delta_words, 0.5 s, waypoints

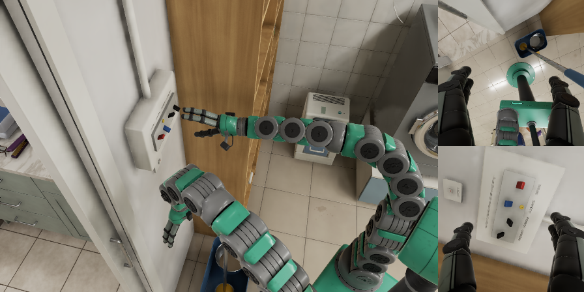R -86 827 779, -97 13 19, -18 -94 -27, 126, tips 0 -75 146, 12 74 147, -12 74 147. L -118 1081 549, 0 100 0, 68 0 73, 126, tips 0 75 145, 12 -74 147, -12 -74 147. Camera 2242, 0 77 64, 100 0 0

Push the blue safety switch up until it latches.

R left 20 up 21 near 11 tipnear 2 cw 5 tipleft 11t500500500i500500500m500500500
